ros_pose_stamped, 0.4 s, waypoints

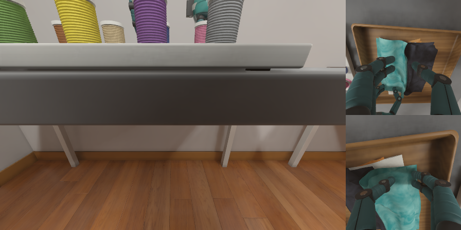R 560 -81 24, 4 -1 -100, -100 6 -4, 34, tips 0 -26 145, 12 25 146, -12 25 146. L 614 93 108, 5 -1 -100, 100 1 5, 35, tips 0 27 146, 12 -25 146, -12 -25 146. Base. Head 0 23. Camera 176 0 3, 92 0 -39, 0 -100 0
right_pose: {position: {x: 0.5598, y: -0.0809, z: 0.0238}, orientation: {x: -0.687, y: 0.726, z: -0.015, w: 0.011}}
right_gripper: {position: 0.0342}
right_thumb: {thumb_x: 0.0000, thumb_y: -0.0264, thumb_z: 0.1453}
right_index: {index_x: 0.0115, index_y: 0.0250, index_z: 0.1464}
right_middle: {middle_x: -0.0115, middle_y: 0.0248, middle_z: 0.1463}
left_pose: {position: {x: 0.6137, y: 0.0931, z: 0.1078}, orientation: {x: 0.704, y: 0.710, z: 0.015, w: 0.021}}
left_gripper: {position: 0.0348}
left_thumb: {thumb_x: 0.0000, thumb_y: 0.0266, thumb_z: 0.1457}
left_index: {index_x: 0.0115, index_y: -0.0254, index_z: 0.1464}
left_middle: {middle_x: -0.0115, middle_y: -0.0252, middle_z: 0.1465}
base: {forward: 0.0000, left: 0.0000, turn_left: 0.000}
head: {pan: 0.002, tilt: 0.400}

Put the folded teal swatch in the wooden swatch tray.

right_pose: {position: {x: 0.5611, y: -0.0813, z: 0.0216}, orientation: {x: -0.684, y: 0.729, z: -0.002, w: -0.001}}
right_gripper: {position: 0.0347}
right_thumb: {thumb_x: 0.0000, thumb_y: -0.0272, thumb_z: 0.1453}
right_index: {index_x: 0.0115, index_y: 0.0260, index_z: 0.1465}
right_middle: {middle_x: -0.0115, middle_y: 0.0249, middle_z: 0.1473}
left_pose: {position: {x: 0.6143, y: 0.0928, z: 0.1075}, orientation: {x: 0.704, y: 0.710, z: 0.020, w: 0.025}}
left_gripper: {position: 0.0352}
left_thumb: {thumb_x: 0.0000, thumb_y: 0.0271, thumb_z: 0.1452}
left_index: {index_x: 0.0115, index_y: -0.0256, index_z: 0.1465}
left_middle: {middle_x: -0.0115, middle_y: -0.0256, middle_z: 0.1464}
base: {forward: 0.0005, left: 0.0010, turn_left: 0.000}
